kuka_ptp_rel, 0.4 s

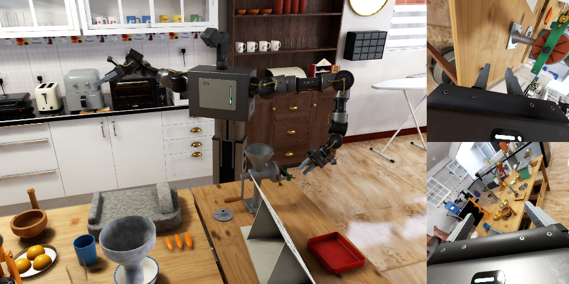R joints 72 112 -35 144 -57 -26 -17, 407 -541 553, 95 -24 -21, -31 -86 -41, 110. L joints 32 105 -99 111 7 34 -49, 253 500 133, 42 -64 -64, 35 -54 76, 34. Torso joints 808. Base. Camera 1742 550 926, -86 -31 -41, -33 94 -1

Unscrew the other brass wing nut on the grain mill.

R: PTP_REL {A1 0.11, A2 -0.01, A3 -0.22, A4 -0.09, A5 0.11, A6 -0.02, A7 -0.16}
L: PTP_REL {A1 5.29, A2 -6.93, A3 -5.72, A4 -10.21, A5 17.76, A6 12.24, A7 13.21}
L: GRIP(37.7)
